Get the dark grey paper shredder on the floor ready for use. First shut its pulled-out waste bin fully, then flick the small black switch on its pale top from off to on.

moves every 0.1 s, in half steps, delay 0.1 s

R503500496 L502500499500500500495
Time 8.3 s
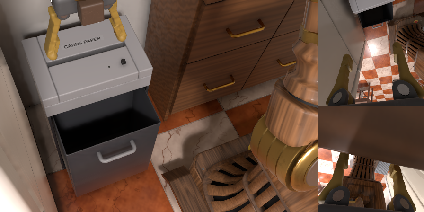C560 R576641415500600500591500540100e652580414 L486625345501600499591500541100e558547337

L503510496
L508528494498500501486
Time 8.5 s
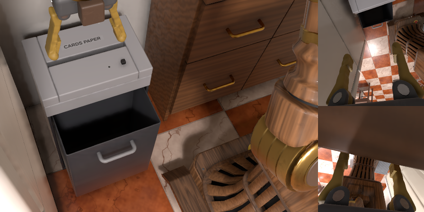C560 R576641415500600500591500540100e652580414 L486625345501600499591500541095e559547337

L512558489
L520586487499500503488
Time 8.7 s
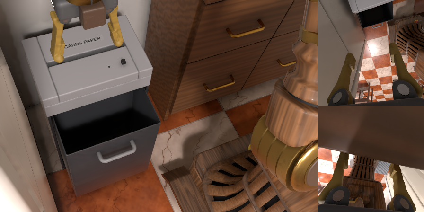C560 R576641415500600500591500540100e652580414 L486628345501600499591500541084e558547337

L523608484497500504500e473528540
L527620482497500504487e467534546
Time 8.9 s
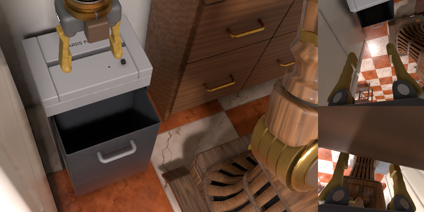C560 R576641415500600500591500540100e652580414 L488636344500600499591501541073e558548338

L528626481496500505500
L528628481496500502486
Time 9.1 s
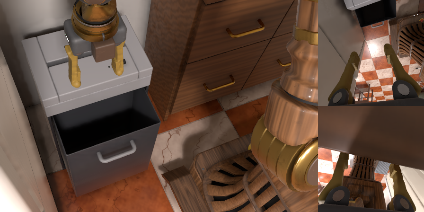C560 R576641415500600500591500540100e652580414 L490646343499600497591502540061e556549340

L528628481496500502500
L528628481497500504487e430548538
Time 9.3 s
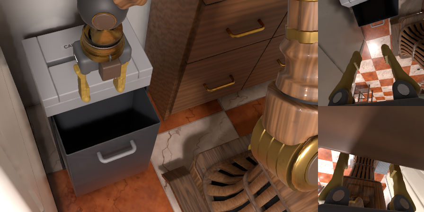C560 R576641415500600500591500540100e652580414 L492657342499600496591503540049e552551343

L528628481496500505500
L528628481496500505486
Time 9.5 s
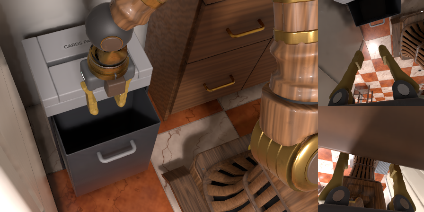C560 R576641415500600500591500540100e652580414 L495671340498600495591504540038e543555345

L528628481497500504500
R501498497 L528630479497500504483
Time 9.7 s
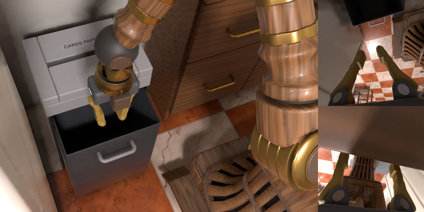C560 R576641415500600500591500540100e652580414 L497680339497600493591505540026e539557345

L528628479497500504500
L528628479496500505485
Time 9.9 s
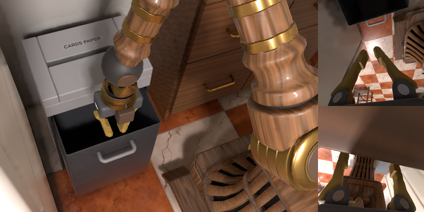C560 R576641415500600500591500540100e652580414 L500694337496600492591507540011e522565342

L527628482496500505500
L527630482496498506500
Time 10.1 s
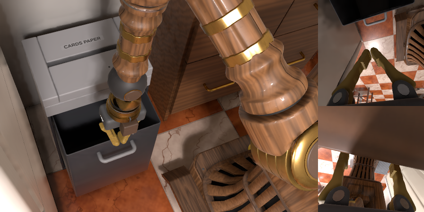C560 R576640415500600500591500540100e652580414 L502702336496599491591508540000e516569340

L524630485e410644492
L522630486498500505500e435650504
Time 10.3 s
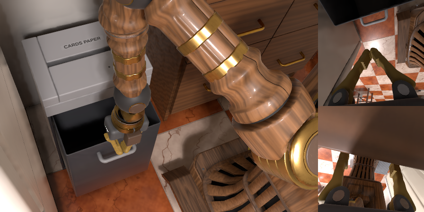C560 R576641415500600500591500540100e652580414 L504713335494599489591510540000e506579337

L520630490497500504500e461648520
L517630494496500505500e485644537
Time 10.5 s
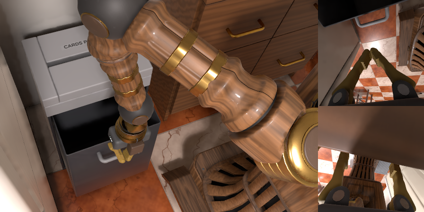C560 R576640415500600500591500540100e652580414 L505724335493599489591511540000e498592335

L513628498
L510622502497500504500
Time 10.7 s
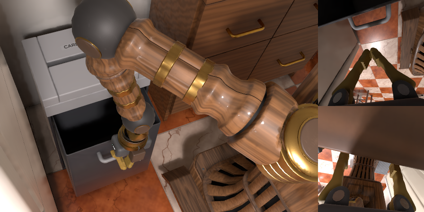C560 R576640415500600500591500540100e652580414 L507735335492599487591513540000e495604335

L506602504
L504578503
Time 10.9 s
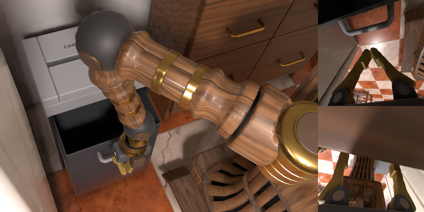C560 R576641415500600500591500540100e652580414 L507746335491599486591514540000e495615338

L503546501
L504522498
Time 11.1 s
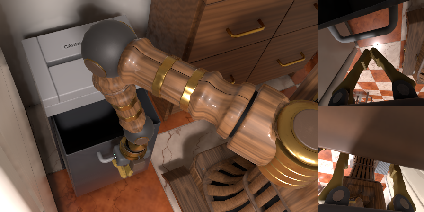C560 R576641415500600500591500540100e652580414 L507753336491599486591514540000e497625340

L503506496
hold
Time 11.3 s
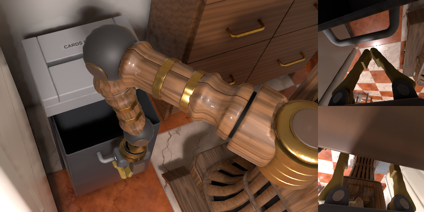C560 R576641415500600500591500540100e652580414 L507754336491599486591514540000e497626340

hold
hold
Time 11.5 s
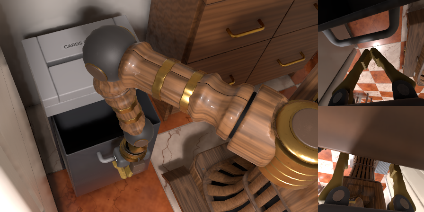C560 R576641415500600500591500540100e652580414 L507754336491599486591514540000e497626340

hold
L501498493
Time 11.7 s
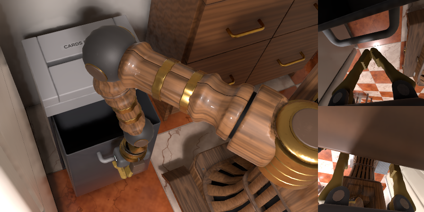C560 R576641415500600500591500540100e652580414 L507754336491599486591514540000e497626340

L503498492
hold
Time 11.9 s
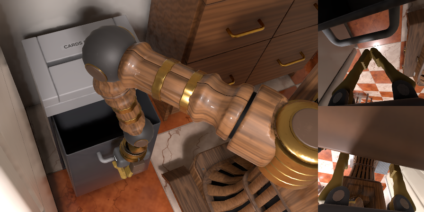C560 R576641415500600500591500540100e652580414 L507754336491599486591514540000e497626340

hold
L502498495
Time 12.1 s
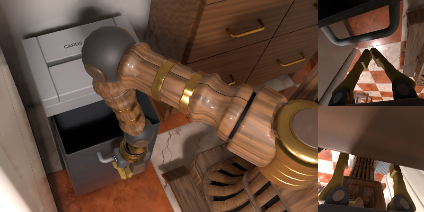C560 R576641415500600500591500540100e652580414 L508754335491599486591514540000e497626340

hold
hold
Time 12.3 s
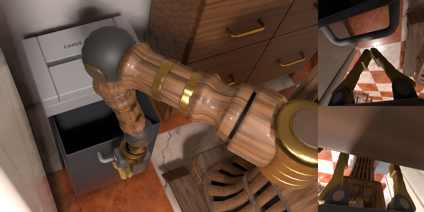C560 R576641415500600500591500540100e652580414 L508754335491599486591514540000e497626340

L493498513
L486498530
